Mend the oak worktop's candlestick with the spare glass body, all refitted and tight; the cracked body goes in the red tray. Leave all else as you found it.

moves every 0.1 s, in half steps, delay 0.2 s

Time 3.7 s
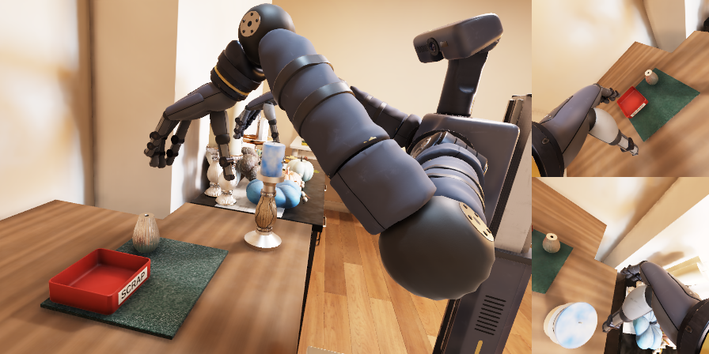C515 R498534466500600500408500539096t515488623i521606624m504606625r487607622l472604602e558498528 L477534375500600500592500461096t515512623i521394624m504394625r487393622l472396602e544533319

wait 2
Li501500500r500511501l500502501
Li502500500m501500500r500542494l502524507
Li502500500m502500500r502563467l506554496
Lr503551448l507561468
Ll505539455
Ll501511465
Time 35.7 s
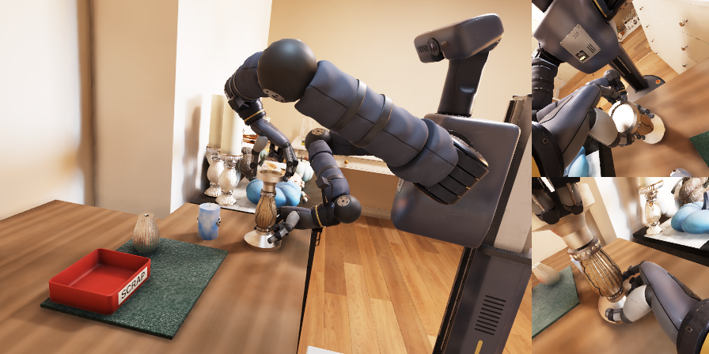C515 R511595449427556462453499588041t518509625i517585626m506544566r490542558l478541553e549540516 L510553448499600499400499505065t515493625i524413625m507413625r490459557l479459552e508495381

Rt497506500 L498502502500402500500
L498502502500402500500
L498502502500404500500t501484499i499508500m500509499e541484431
L498502502500418500500t500494500i499503500m500503500
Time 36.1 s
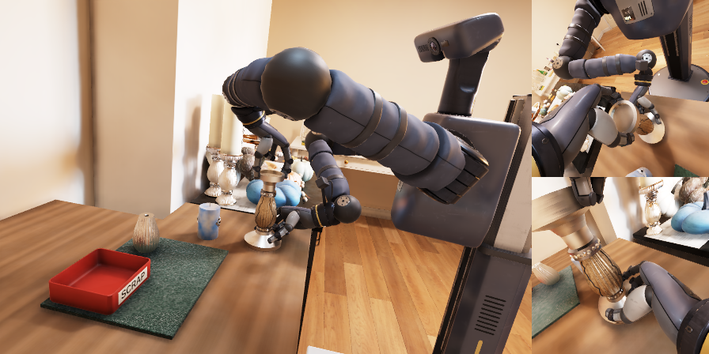C515 R511595449427556462453499588041t518509625i517585626m506544566r490542558l478541553e549539516 L510553448500600500428500430065t516493625i524413626m507413625r490457556l478458551e514499358

L498502502500436500500t500501500i500499500m500499500
L496502502500464500500t500502500i500498500m500498500e519482483
Rm500500501 L496502500500490500500t500503500i500497500m500497500
Rl501499501 L498502500500518500500t500503500i500496500m500496500
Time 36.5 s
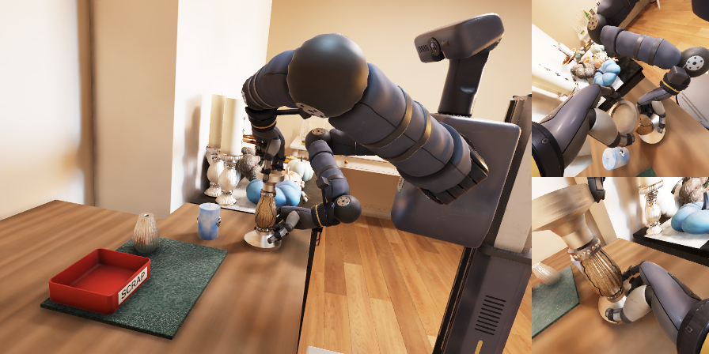C515 R511595449427556462453499588041t518509625i517585626m506544566r490542558l478541553e549539516 L510553449500600500472500404067t516494625i524412625m507412625r490457556l478458551e519496350

Rr500500501 L498502500500542500500t499504500i500496500r500501502l500501501
L498502502500568500500i499498500r500502506l500502505e467520540
L498502502500588500500r500501504l500501504
L498500502500596500500r500501503l500500504e459518571
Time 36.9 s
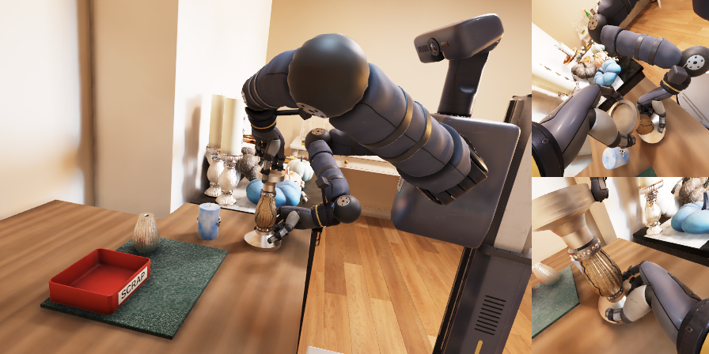C515 R511595449427556462453499588041t518509625i517585626m506544566r490542559l479540553e549539516 L510553448500600500463500407075t516498625i524408626m507408625r490457556l478459551e518497351

L498500500500598500500r500500502l501501504
L498500500500598500500l501501504e470504584
L500502500498596500500r500500502l501501503
L500502502498596500500r500500502e480504587
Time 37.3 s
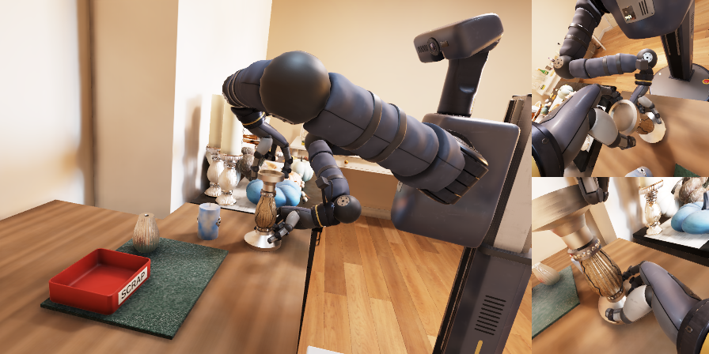C515 R511595449427556462453499588041t518509625i517585626m506544566r490542559l479540554e549539516 L509553448499600500413500451077t515500625i524407626m507407625r490459561l478460556e510501365

L498502502500598500500r500500502
L498500500500598500500r500500502e493498574
L498500500498596502500e500490564
L498500502500596502500e512462559
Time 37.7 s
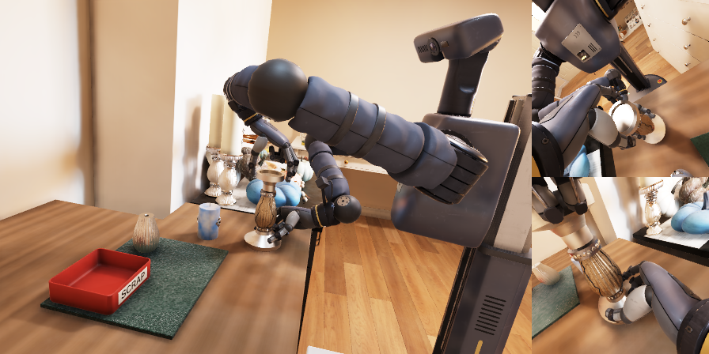C515 R511595449427556462453499588041t518509625i517585626m506544566r490542559l479540554e549539516 L510553449500600501405500531077t515500625i524407626m507407625r490459564l479461559e505502386

L498502502500596500500t500497500i500503500m500503500r500501501e519452549
L498500500498582500500t500496500i500504500m500505500e516464533
L498500500498562500500t500496500i500504500e511478519
L498500498500534500500t500496500i500504500m500505500
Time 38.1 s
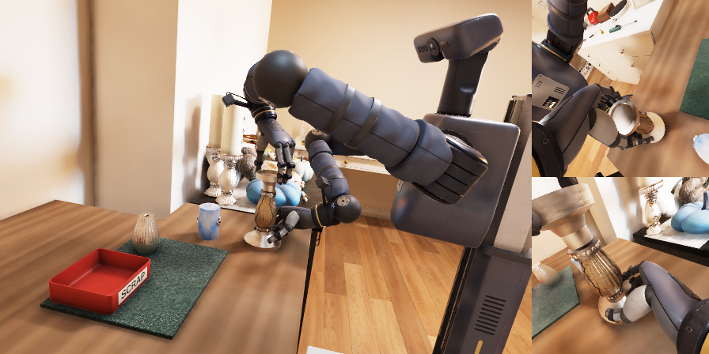C515 R511595449427556462453499588041t518509625i517585626m506544566r490542559l479540554e549539516 L509553449500600500441500581076t515499625i523408626m507408625r490459565l479461559e507496395

L498502500t500496500i500504500m499500500
Lt499500500i500499500m499500500
L498502502500500500500t500489500i500504500m500505499r500499499l500500499
L498502500500498500500t501476498i499511500m500513498r500500497l500500498
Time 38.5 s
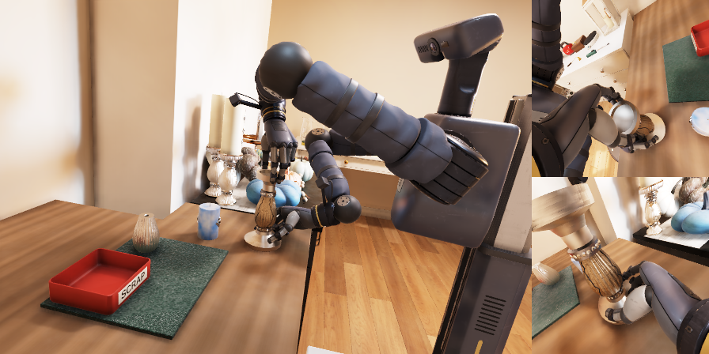C515 R511595449427556462453499588041t518509625i517585626m506544566r490542559l479540554e549539516 L509553448500600500467500594068t515495624i523412625m506412625r490460566l479461559e509494398

L498500500500480500500t502466495i499518499m500518497l501500497
L498500500500456500500t502468495i499516499m500516497r500500497e501498492
L500502500500432500500t502470496i499516499m500517498r500500497l501499497
L500502500500412500500t502474497i498514499m500515498r500500497e498502470
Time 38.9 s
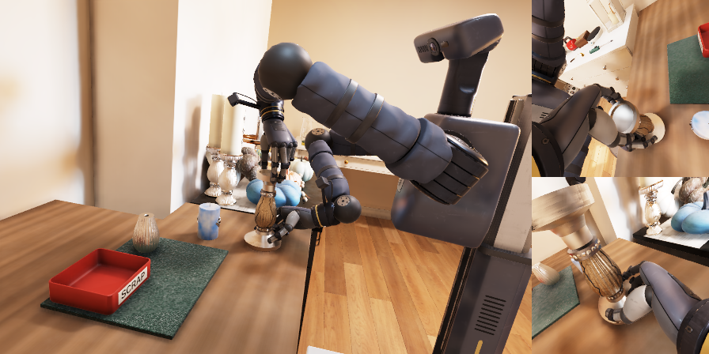C515 R511595449427556462453499588041t518509625i517585626m506544566r490542559l479540554e549540516 L509553449500600500453500588064t514492624i524414626m506413625r490460563l479461557e509494397

L498502500500404500500t502478498i498512500m500512499r500500497l500500498
L498502500500402500500t502481499i498510500m500511499r500500497l500500498e500500446
L498502500502402500500t502483499i499509500m500510499l500500498
Rt496506499i499493499 L500502500502402500500t501484499r500499498l500499498e501518420
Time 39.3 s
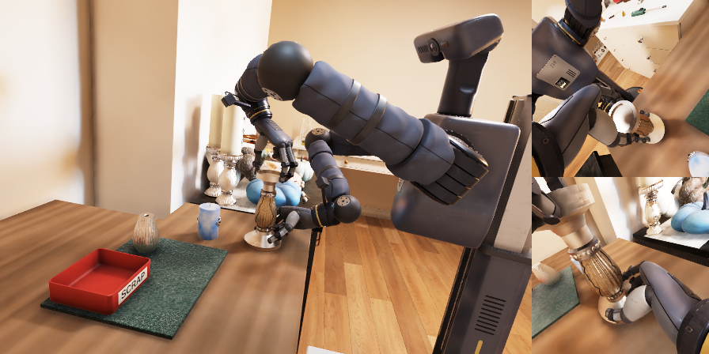C515 R511595449427556462453499588041t518509625i517585626m506544566r490542559l479540554e549540516 L510553448500600499412500547064t515493625i524413626m506413625r491460560l479460554e508494391

L498502500502402500500t501481498i499510499m500511498e502532412
Rt496506500 L498502500500402500500t501480498i498511499m500512498r499499499l500499499
L498502502500402500500r499499499l500499499e518520411
Rt496505500i498494500m500500499r500500499 L498502502500402500500t501481499i498510500m500511499
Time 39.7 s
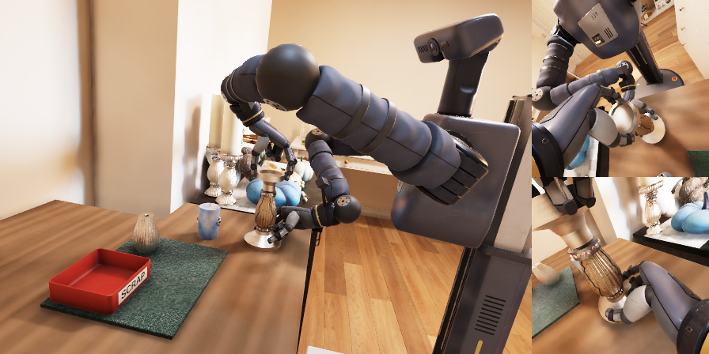C515 R511595449427556462453499588041t518509624i517585625m506544566r490542559l479540554e549540516 L510553448500600500403500476065t515493625i524413625m506413625r491459558l479460552e509497375

Rt496503500i498496500 L498502500500402500500t500482499i499509500m500510499r500499499l500499499
Rt496502500i498497500m500500501r500500501 L498502500500404500500t500486499i499507500m500507499e541482433
R500510502t497501500i498498500m500500503r500499502l500500501 L498502502502418500500t500495500i500503500m500503500
Rt497501500r500499503l500500502 L498502502502438500500t500501500i500499500m500499500r500501501l500501501
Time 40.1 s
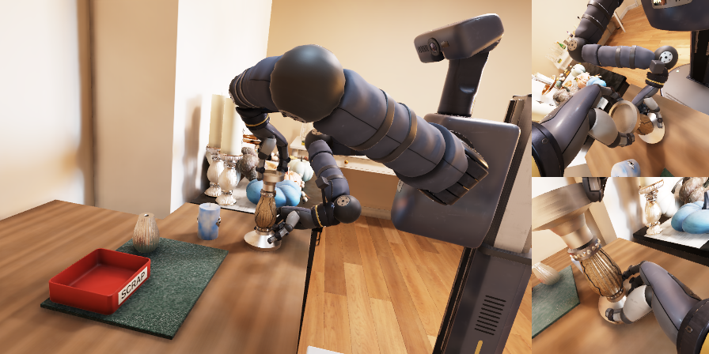C515 R511595449427556461453500588041t518509625i517586625m506544566r490542559l479540554e549539516 L510553449500600499444500417065t515493624i524413625m506413625r490458557l478458551e514499357

Rm500500503 L498500500500464500500t500502500i500498500m500498500
Rt496503500i498496500 L498500500500490500500t501503500i500497500m500497500
Rt496504500i498495500m500499500 L498502500500518500500t501504500i500496500m500496500e493502510
Rt496505500m500500498r500500499l500500499 L498502500500542500500t500504500i500496500m500496500r500500503l500500502
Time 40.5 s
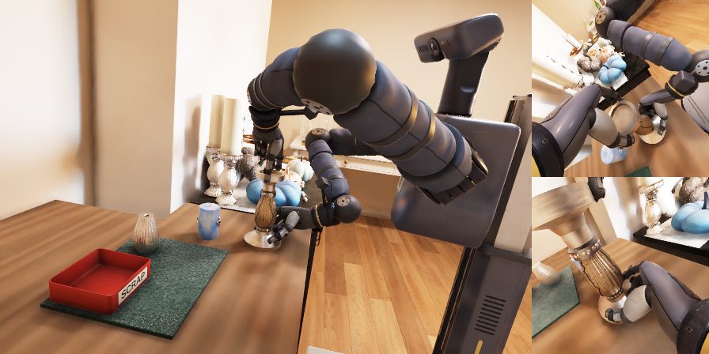C515 R511595449427556461453500588042t518508625i517586625m506544569r490541562l479540556e549539516 L510553449500600500479500402069t515496624i524412625m506411625r490459557l478459552e520496349

Ri498495500r499500498 L498502502498568500500t499502500r500501504l500500503
L498502502498588500500l501501503e460522557
Rm500500499 L498500502500596500500r500500505l501502504
L498500502500598500500e463514578
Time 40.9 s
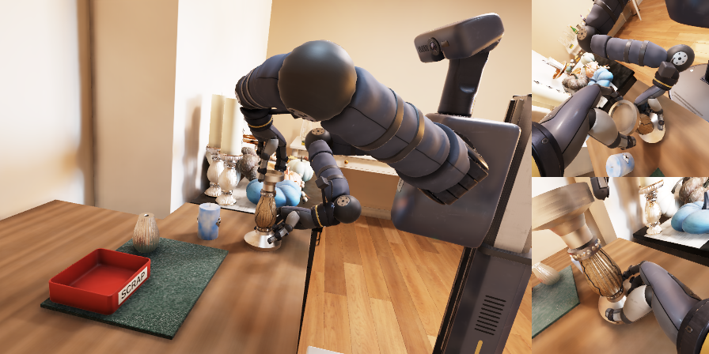C515 R511595449427556462453500588041t518509625i517586625m506544568r490541561l478540555e549539516 L510553448500600499444499417077t515499624i524408625m506407625r490460560l478459554e516498354

L498502500500598500500r500499503l501501503
L498500500500596498500r500500502l500500502e474506584
L498502500500596500500
L500500502500598500500l500500501e489496581
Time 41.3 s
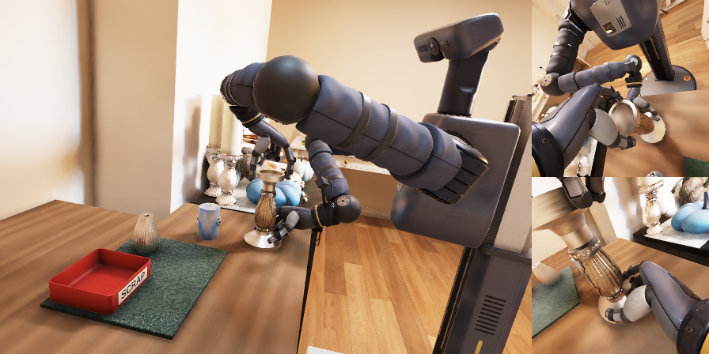C515 R511595449427556462453500588041t518509625i517586625m506544567r490541560l478540555e549539516 L510553448500600500403500475077t515499624i524407625m506407625r490460565l479461558e508502370

Rm500500499r500501499l501500499 L500502502498598500500
L498500500498596502500e498494566
L498502500500596502500e508472557
L498500500500594500500t500496500i499503500m500503500e519450549
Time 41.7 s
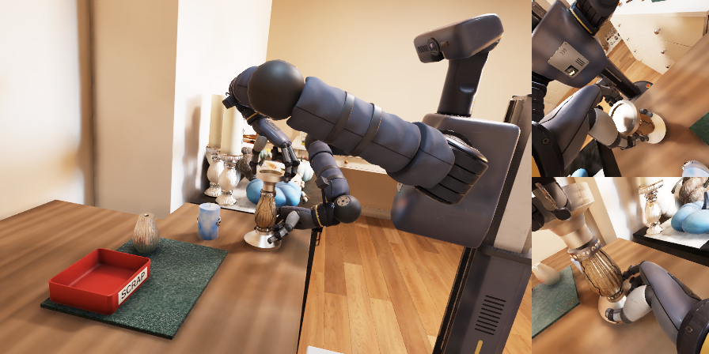C515 R511595449427556461453500588041t518509625i517585625m506544567r490541560l479540554e549539516 L510553449500600500411500546077t515499624i524407625m506407625r490460566l479461559e505502386

L498500500498580500500t500495500i499505500m500505500e518460535
Ri498494500 L498500502500562500500t500495500i500505500m500505500e513474521
L498500500500536500500t500495500i500505500m500505500
Ri499494500r500500499 Lt500490500i500505500r500500499
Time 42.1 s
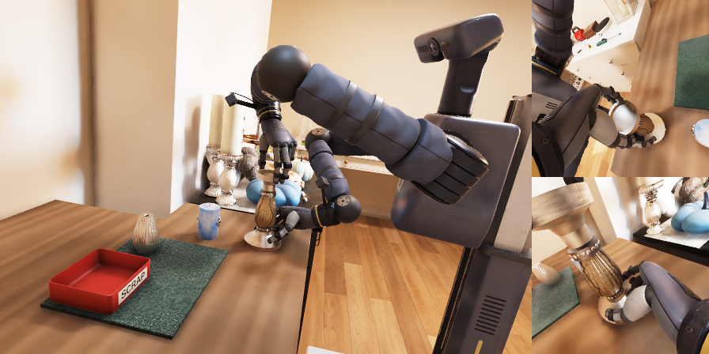C515 R511595449427556461453500588041t518509625i517585625m506544566r490542559l479540554e549540516 L509553449500600500456500590070t515496624i523411625m506411625r490460566l479461559e508495396

Rt496505500 Lt501477499i499510500m500510499r500500497l500499498
Rt496506500l500501499 Lt502467495i499515499m500515497l501500497
Rm500500499 Lt501470496i499514499r500500497l501499497
Lt501472496i499515499r500500497l501499498
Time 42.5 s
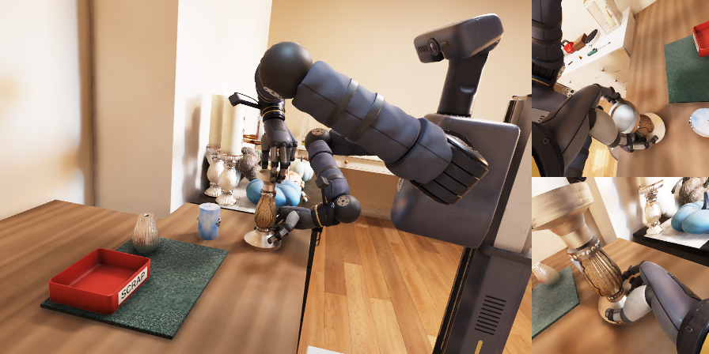C515 R511595449427556462453500588041t518508625i517585626m506544566r490541559l479540554e549540516 L509553449500600500465500594065t515493625i524413625m506413625r490460564l479461558e509494398

L498502500500490500500t501478498i499512500m500512499r500500497l500500498
L498502500500470500500t501481498i499510500m500510499r500500497l500500498
L500504500500444500500t501484499i499509500m500509499r500500497l500500498e499500488
L498504500500420498500t501485499i499508500m500509499l500499498
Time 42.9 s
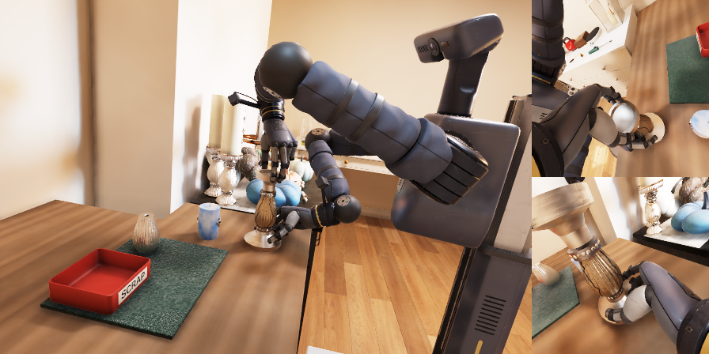C515 R511595449427556462453500588041t518509625i517585626m506544565r490542559l478541553e549540516 L509553449499600500456499590064t515492625i524413625m506413625r490460560l479460555e509494397

L498504500500406498500t501485499m500508499r500499498l500499498e497504462
L498504500500402500500l500499498
L498504500500402500500e504498440
L498504500500402500500r499499499l500499499e503508426
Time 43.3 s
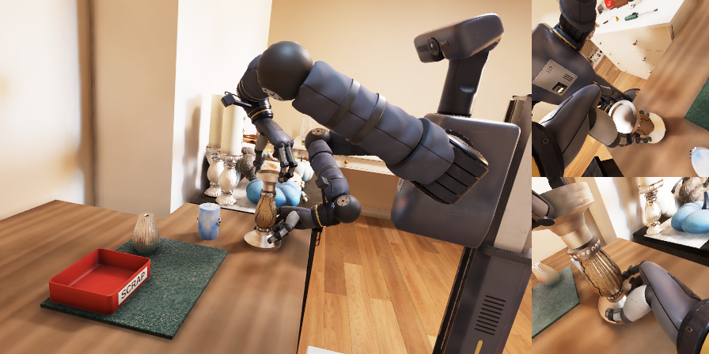C515 R511595449427556461453500588041t518509625i517585626m506544565r490542559l478541553e549539516 L510553449499600500411499545065t515493624i524413625m506413625r491459558l479459552e508494389

L498504500500400500500e500530414
L498504500502400498500
L498502500502400498500i498508500r500498499
L498504500500400500500e524514411
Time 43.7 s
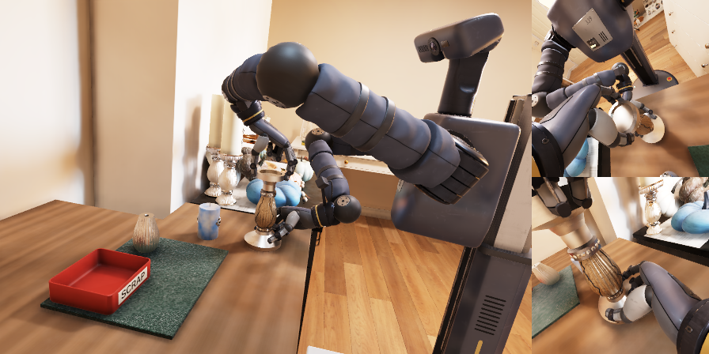C515 R511595449427556461453500588041t518509625i517585626m506544565r490542559l478541553e549539516 L510553448499600499401499483065t515493624i524413625m506413625r490459557l478458551e508497377

L498504502500402500500
L498502500502402500500
L498502500502410500500t501491500i499505500m500505500
L498504502502426500500t500499500i500501500m500501500e537474456
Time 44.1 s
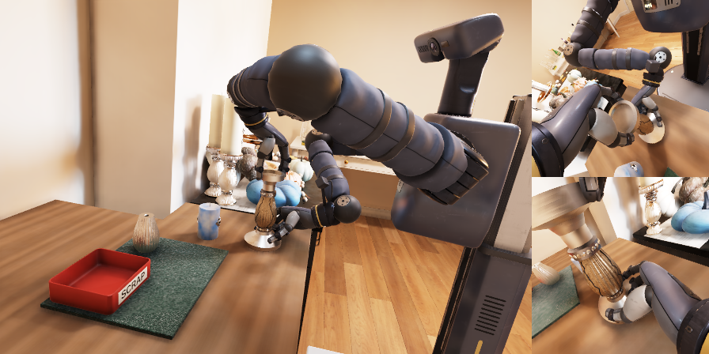C515 R511595449427556461453500588041t518509625i517585626m506544565r490542559l478541553e549539516 L510553448500600499438499422065t515493624i524413625m506413625r490457556l478458551e513499359

L498502502500450500500t500501500i500499500m500499500
Ri498493500m500501499r500501499 L498502500500476500500t500502500i500497500m500497500
L496502500500504500500t500503500i500496500m500496500
L496502500500530500500t500505500i500495500m500495500r500501502l500501501
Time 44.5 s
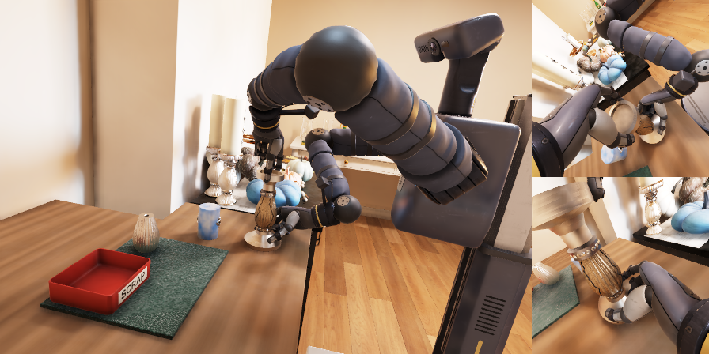C515 R511595449427556461453500588041t518509625i517585626m506544565r490542558l478541553e549539516 L510552449500600500480500402068t515495624i524412625m506412625r490457556l478458551e520495350

L498502502500556500500i500497500m500497500r500502503l501502503
L498502502500580500500t500502500m500499500r500502507l501502506e463522548
L498502500500592500500
L498500500500596500500r500501503e461514574
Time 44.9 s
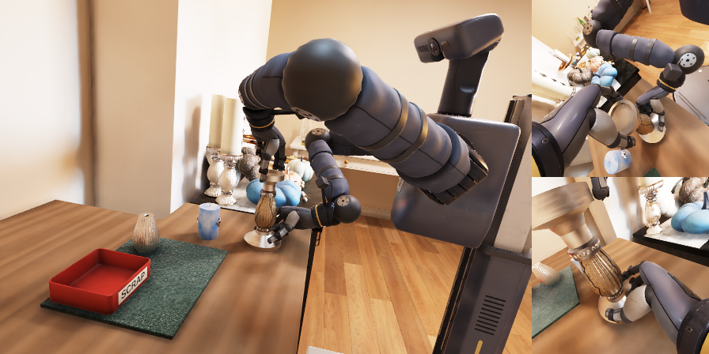C515 R511595449427556462453500588041t518509625i517585626m506545565r490542558l478541553e549539516 L510553448500600500453500412077t515499624i524407625m506407625r490459558l478460553e518498352

L498502500500598500500r500500502l500500502
L498500502500598500500r500500502l500500502e470506586
L500502502498596500500r500500502
L500500502498596500500r500500502e484500583
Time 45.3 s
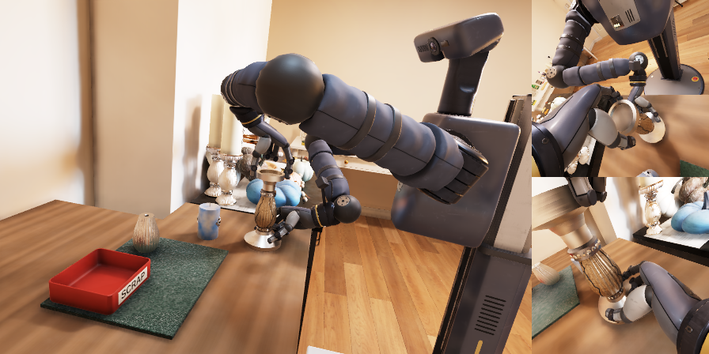C515 R511595449427556462453500588041t518509625i517585626m506545565r490542558l478541553e549539516 L509553448500600501406500465077t515499624i524407625m506407625r490459564l479461558e509502367

L498502500498598500500
L496500500500598500500e495498570
L498502500500596500500e504480562
L498500500500596502500e514456555
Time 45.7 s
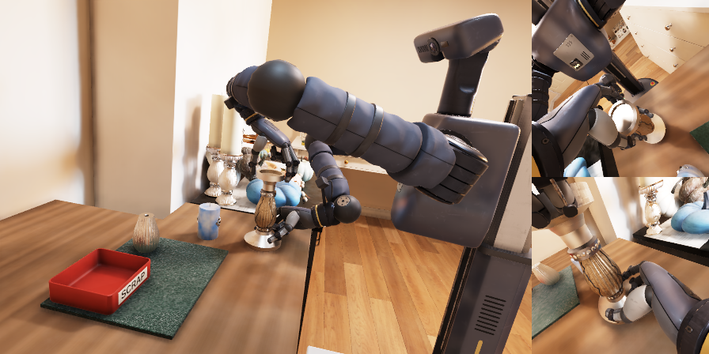C515 R511595449427556462453500588041t518509625i517585626m506545565r490542558l478541553e549539516 L510553448500600500407500536077t515499624i524407625m506407625r490459566l479460559e505502384

L498500500500588502500t500495500i500505500m500505500e517456543
L500500500498572500500e512472529
L498502500498548500500t500495500i500505500m500505500e509484517
L498502500500522500500t500498500i499500500m500501500
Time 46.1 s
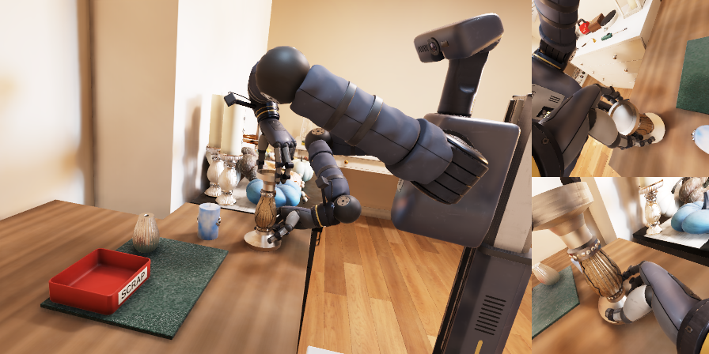C515 R511595449427556462453500588041t518509625i517585626m506545565r490542558l478541553e549539516 L510553449500600500454500589070t515496624i524411625m506411625r490459566l479460559e508495397

Lt500488500i499505500m500505499r500500499
Lt501476499i499511500m500511499r500500497l500500498
Lt501465495i499517499m500516497l501500497
L498500500500490500500t501469496i499515500m500515498r500500497
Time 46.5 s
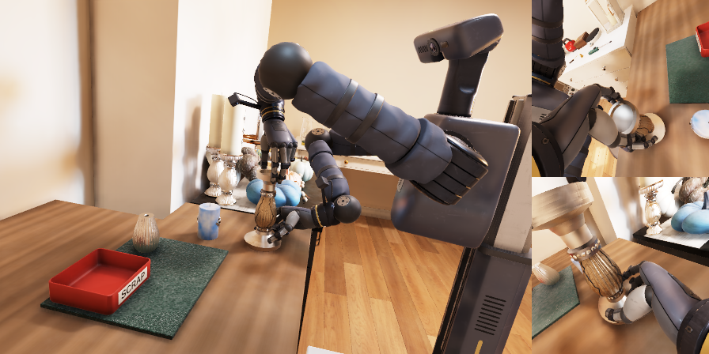C515 R511595449427556462453500588041t518509625i517585626m506545565r490542558l478541553e549540516 L509553449500600500463500593067t516494624i523413625m506412625r490459565l479460559e509494397

L498500500500470500500i499515499m500515498r500500497l501499498
L498500500500444500500t502472496i499514499l500500498e499500488
L498500500500420500500t502474497i499513499m500514498r500500497l500500498
L498500500500408500500t502476497i499512499m500513498l500500498e499500462
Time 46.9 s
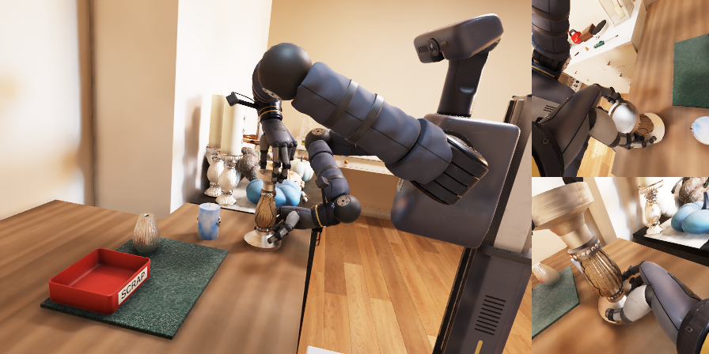C515 R511595449427556462453500588041t518509625i517585626m506545565r490542558l478541553e549540516 L509553449500600500449500586065t515493625i524414626m506413625r490459561l479460556e508494397

L498500500500404498500t502478498i499511500m500512499r500499497l500499498
L498500502500402498500t502480498m499511498l500499498e504498440
L498500502500402500500t502481499i499510500m499511499r500499498l500499498e503508428
L500500500500402500500t501482499r499499498e500530414
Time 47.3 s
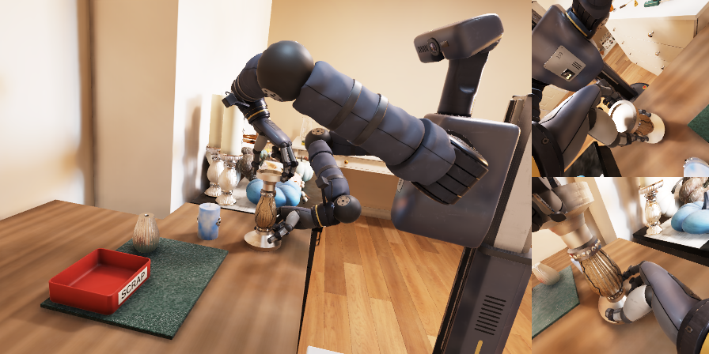C515 R511595449427556462453500588041t518509625i517585626m506545565r490542558l478541553e549539516 L509553448500600500406500535065t515493625i524413626m507412625r490459558l479459553e508494389

Rm500499501 L498500500502402500500l500499499
Rr500500501 L498500500502402500500t500479498i499511499r499499499
L498500502500404500500t500477497i499512499m500512498r500499499
L498500502500412500500t500487499i499506500m500507499e527508426
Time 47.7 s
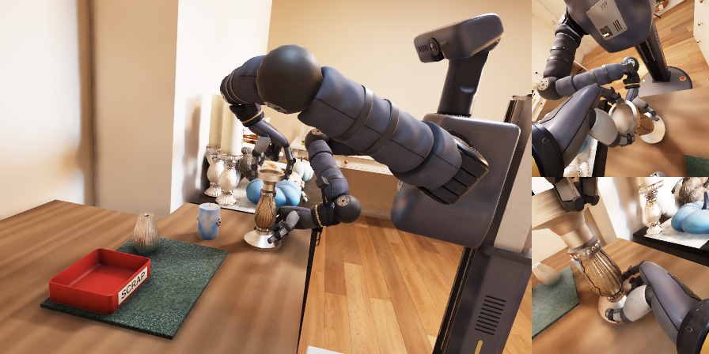C515 R511595449427556462453500588041t518509625i517585626m506544565r490542558l478541553e549539516 L510553448499600500407499463065t516493625i524413626m506413625r490458556l478458551e509498372

L498500502502428500500t500499500i500501500m500501500r500501500
L498500502502450498500t500501500i500498500m500498500
L498500502500476498500t500502500i500497500m500497500
L498500500500506500500t500503500i500496500m500496500
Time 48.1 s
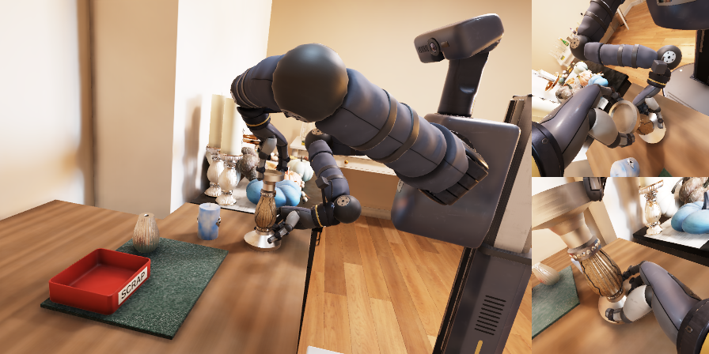C515 R511595449427556462453500588041t518509625i517585626m506544565r490542559l478541553e549539516 L510553449500600500443500417067t516494624i524413625m506412625r490458556l478458551e515499356

L498500500500534500500t500503500i500496500m500496500
L498502500500560500500t500503500i500498500r500500502l500501501e475508544
L498502500500584500500l501503503
L498502502500600500500r500501506l500501503e466506586
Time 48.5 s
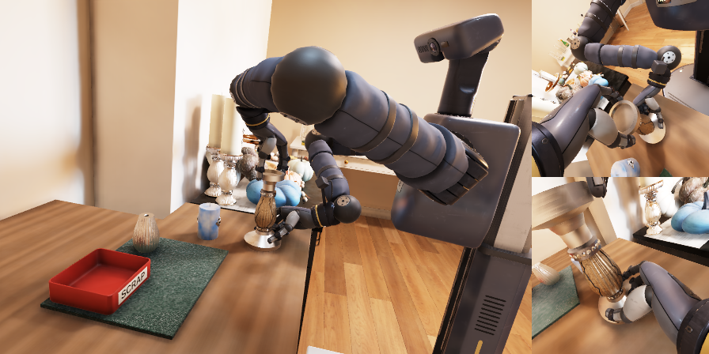C515 R511595449427556462453500588041t518509625i517585626m506544565r490542559l478541553e549539516 L510552448500600500435500424075t516498624i524408625m507408625r490459556l478458551e514500356

L498502502498606500500i500499500r500501504l501501505
L498500502498606500500e476506595
L498502500498604500500t499500500r500500502l500500503
L500502500500604500500r500500502l500500502e491500580
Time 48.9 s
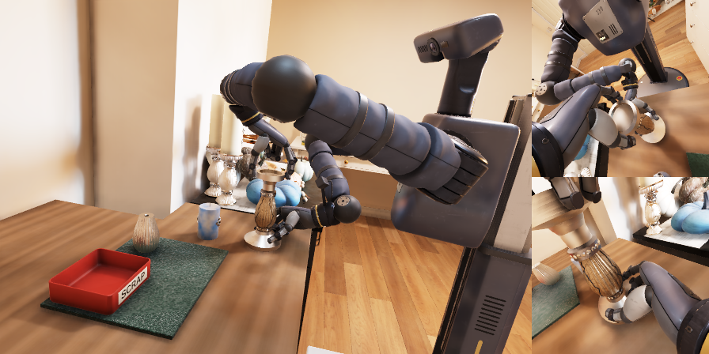C515 R511595449427556462453500588041t518509625i517585626m506544565r490542559l478541553e549540516 L509552449500600500401500488077t516499624i524407625m507407625r490460562l478460556e508502373

L498500502500606500500r500500502e499488572
L498500502498596500500t500495500i500505500m500505500r500500503l501501502e508472561
L498500500498578502500e515458545
L498500498500552502500t500495500i500505500m500505500e514464525
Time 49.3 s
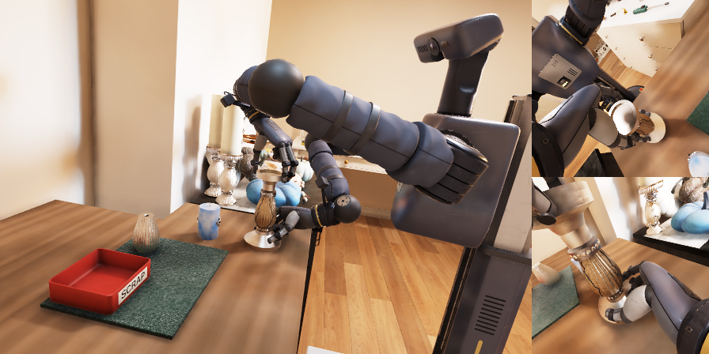C515 R511595449427556462453500588041t518509625i517585626m506544565r490542559l478541553e549539516 L509552449500600501420500561077t515499624i524407625m507407625r490460564l478460558e505502389

L498500500500524500500t500499500i499500500m500501500
Lt500489500i499505500m500505499r500500499l500500499
Lt501476498i499511500m500511498r500500497l500500497
Lt502466495i499517499m500517497l501500497
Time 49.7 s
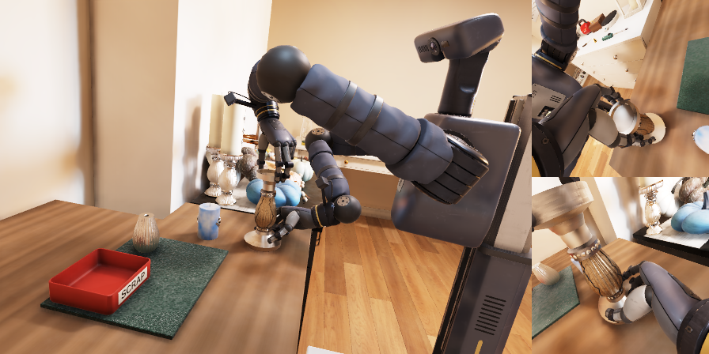C515 R511595449427556462453500588041t518509625i517585626m506544565r490542559l478541553e549539516 L509552449500600500444500583069t515495624i524411625m506411625r490460566l479461560e508496396

Lt502470496m500516498r500500497
Lt502471496m500516498r500500497l501499497
Lt501475497i499514499m500514498
L496504500t501478498i499512500m500512499r500500497l500500498
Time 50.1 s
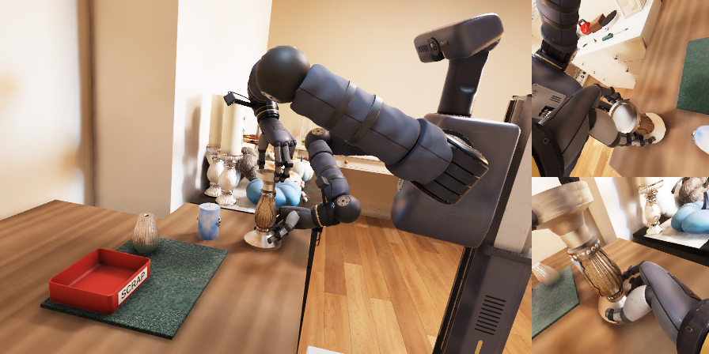C515 R511595449427556462453500588041t518509625i517585626m506544565r490542559l478541553e549539516 L509552449500600500443500582064t515492625i524413625m506412625r490460562l479461557e508496396

Lt501481498i499510500m500510499r500499497l500500498
Lt501483499i499509500l500500498
Lt501484499m500510499r500499498l500499498
L498502500500498500500r500499498
L498502500500480500500l500499499
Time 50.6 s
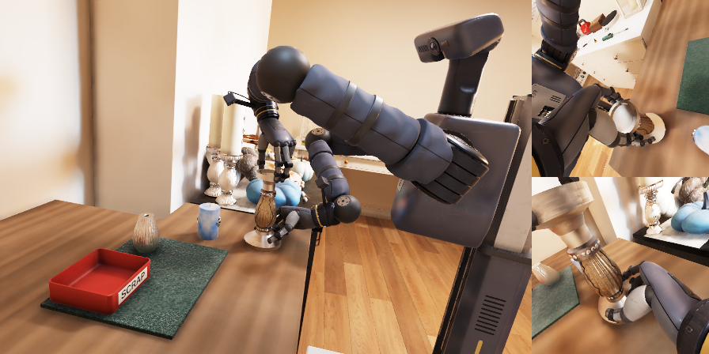C515 R511595449427556462453500588041t518509625i517585626m506544565r490542559l478541553e549539516 L509552449500600500443500582065t515492625i524413625m506412625r490459558l479460553e508496396

L498504500500454500500t502483499r500499499l500499499
L498504498500424500500e500500464
L498502498500404500500
L498502500500394500500t502482499r499499499e504498432
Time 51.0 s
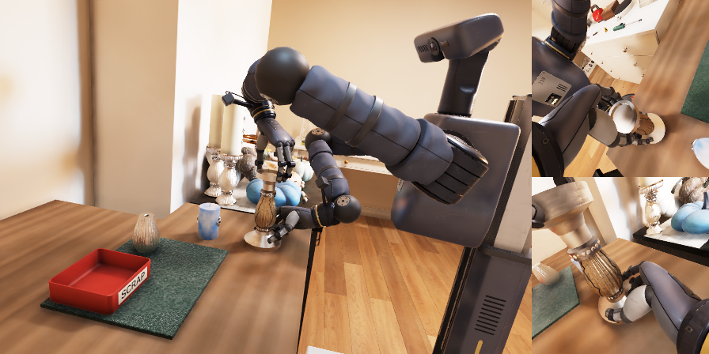C515 R511595449427556462453500588041t518509625i517585626m506544565r490542559l478541553e549539516 L509552449500600500426500567065t515493625i524413625m506412625r490458557l478459551e507496394

L498504500502392500500
L498504500502392500500e506520406
L498502500500390500500e511532398
L498502500500390500500
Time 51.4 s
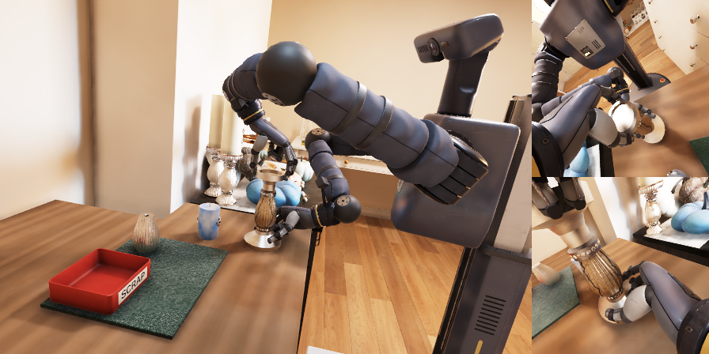C515 R511595449427556462453500588041t518509625i517585626m506544565r490542559l478541553e549539516 L509552448499600500400499496065t515493625i524413625m506412625r490457556l478459551e508496381

L498504500500392500500e534498406
L498504500502392500500
L498502500502394502500t501485499i499508500m500508499e549474427
L498502500500410500500t500494500i500503500m500503500
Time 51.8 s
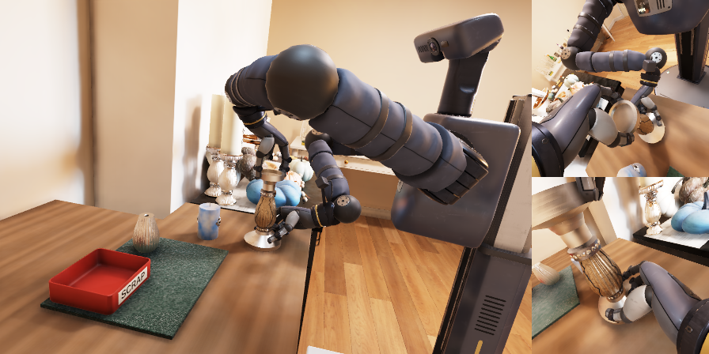C515 R511595449427556462453500588041t518509625i517585626m506544565r490542559l478541553e549539516 L510552448500600499433500425065t515493625i524413625m507412625r490457556l478459551e513499361

L498504500500430500500t500501500i500499500m500499500e530482466
L498504500500460500500t500502500i500498500m500498500
L498502500500488500500t500503500i500497500m500497500
L498502502500520500500t500504500i500496500m500496500
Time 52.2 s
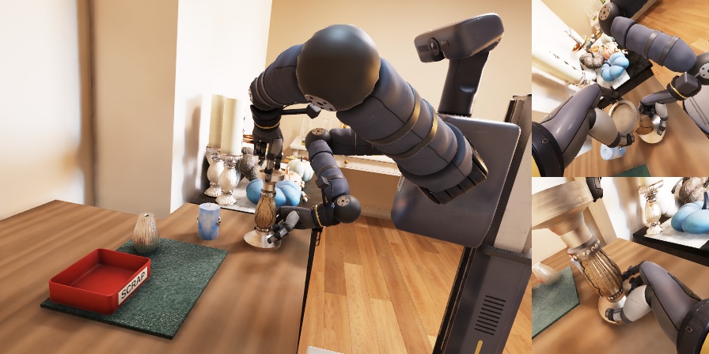C515 R511595449427556461453500588041t518509625i517585626m506544565r490542559l478541553e549539516 L510552448500600500487500401068t515494624i524412625m507411625r490457556l478459551e521494349

L498502502500546500500t500504500i500496500m500496500r500502503l500501503
L498502500500574500500t500503500i499498500m500498500r500502506
L498500500500594500500r500502506l501503504e458528555
L498500502500604500500m500501500r500500503l501501505
